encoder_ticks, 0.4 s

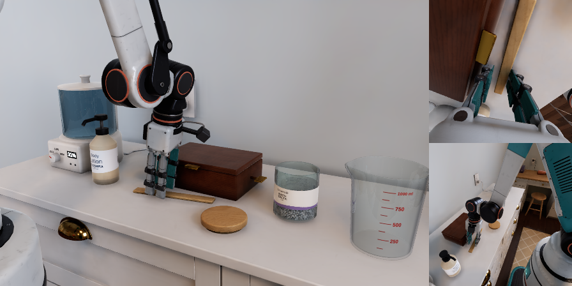R joints 4 34 161 14 87 -106, 508 39 28, 7 21 -97, -98 -18 -11, 38. Torso joints 82. Camera -145 -475 353, 84 48 -27, 49 -87 0
2099,2436,3879,2205,3037,843,38,82

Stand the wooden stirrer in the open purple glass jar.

2105,2392,3842,2211,3039,826,38,82
